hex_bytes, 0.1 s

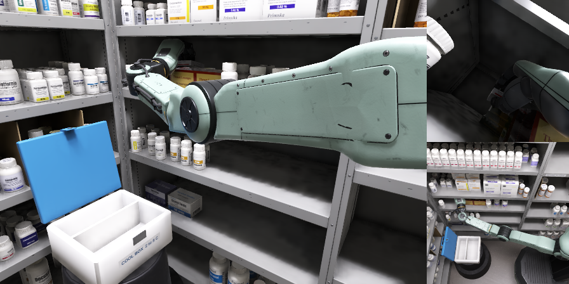R -106 71 984, 38 38 84, 12 -92 36, 13, tips 20 41 148, 27 73 149, 5 73 149, -16 72 145. Camera 936, 0 34 94, 100 -1 0

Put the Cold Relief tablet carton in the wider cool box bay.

83D7F77D079C82B7BBFFE800800800800800800800800800800800800
